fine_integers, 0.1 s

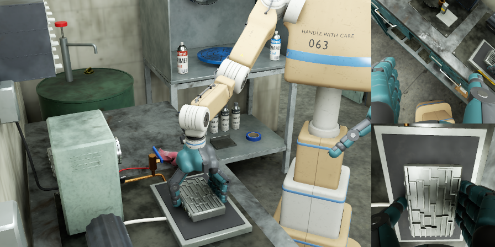R 658 -298 63, -2 2 -100, -71 70 3, 113, tips 0 -72 180, 43 67 184, 14 67 184, -14 67 184, -43 67 184. L 594 176 248, 53 -21 -82, -6 -98 21, 156, tips 0 97 180, 43 -93 183, 14 -93 183, -14 -93 183, -43 -93 183. Camera 1656 127 837, -82 -38 -44, -41 91 -2
65773,-29772,6311,12068,-28916,-398,11309,0,-7187,17997,4273,6702,18360,1424,6703,18360,-1425,6702,18360,-4273,6701,18360,59419,17606,24815,28065,13,8209,15640,0,9661,18023,4273,-9337,18343,1425,-9337,18344,-1424,-9337,18344,-4273,-9337,18344

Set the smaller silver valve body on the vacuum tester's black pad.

65752,-29700,6395,12062,-28882,-316,11475,0,-7226,18006,4273,6766,18372,1424,6767,18372,-1424,6765,18372,-4273,6764,18372,59456,17625,24811,28062,11,8201,15640,0,9662,18022,4273,-9339,18343,1424,-9339,18343,-1424,-9339,18343,-4273,-9339,18343
